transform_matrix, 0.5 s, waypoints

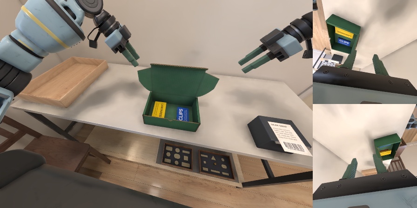R 673 -235 223, 4 54 -84, -100 3 -3, 47. L 627 198 223, 16 -50 -85, 97 25 3, 49. Base. Camera 223 16 427, 65 15 -75, 22 -98 0
right matrix: -0.013 -0.999 0.040 0.673 -0.842 0.033 0.539 -0.235 -0.540 -0.026 -0.841 0.223; gripper: 0.047
left matrix: -0.201 0.967 0.158 0.627 0.827 0.254 -0.501 0.198 -0.525 0.030 -0.851 0.223; gripper: 0.049
base: 0.000 0.000 0.000

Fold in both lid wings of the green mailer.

right matrix: -0.012 -0.999 0.042 0.672 -0.843 0.033 0.537 -0.234 -0.538 -0.028 -0.842 0.225
left matrix: -0.201 0.967 0.160 0.625 0.826 0.255 -0.502 0.199 -0.526 0.031 -0.850 0.224
base: -0.060 0.064 -0.049
